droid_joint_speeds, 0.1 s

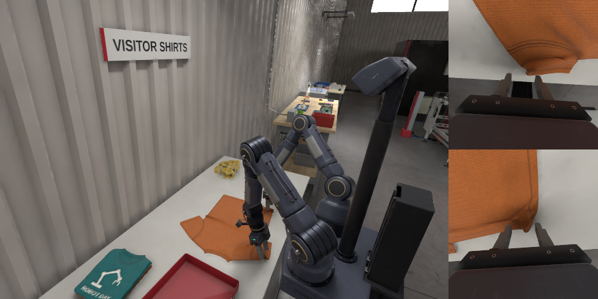R joints 8 45 -8 110 -33 29 12, 402 -273 50, -8 -1 -100, 10 -99 0, 50. L joints -26 57 -8 120 -5 28 35, 271 60 47, -33 -4 -94, 11 -99 0, 50. Torso joints 591. Base. Camera -31 853 889, 52 -76 -39, -82 -58 4

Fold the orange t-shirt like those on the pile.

[-0.02, -0.23, 0.07, 0.05, 0.07, 0.20, -0.06, 0.54, -0.12, -0.30, -0.04, 0.11, -0.02, 0.04, 0.05, 0.55, 0.000, 0.000, 0.000, 0.00]
